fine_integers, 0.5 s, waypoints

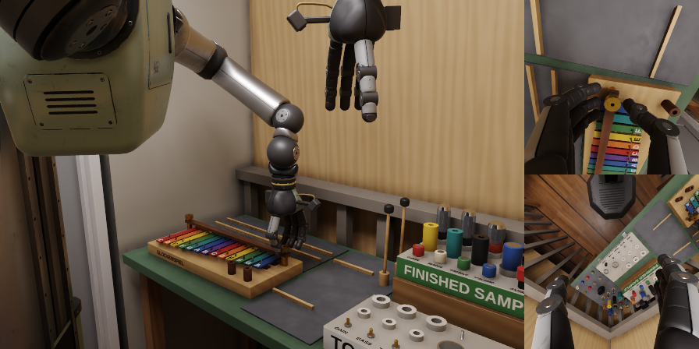R 410 -33 466, 0 0 -100, 0 100 0, 126, tips 0 -75 145, 23 74 147, 0 74 147, -23 74 147. L 341 391 85, 0 0 -100, -66 -75 0, 32, tips 0 26 145, 23 -24 146, 0 -24 146, -23 -24 146. Base. Camera 251 -706 531, 3 97 -24, 100 -4 -3
41000,-3264,46602,-11,-31386,14,12610,0,-7530,14509,2303,7362,14674,0,7363,14674,-2303,7363,14674,34067,39062,8542,-29352,11113,-65,3214,0,2605,14469,2303,-2401,14631,0,-2379,14645,-2303,-2362,14641,0,0,0

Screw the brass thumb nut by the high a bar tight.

40983,-3266,46610,-11,-31397,-2,12610,0,-7528,14510,2303,7360,14675,0,7360,14675,-2303,7360,14675,34001,39095,8537,-29331,11159,-65,1694,0,1792,14468,2303,-1748,14631,0,-1633,14649,-2303,-1641,14643,-1,3,0
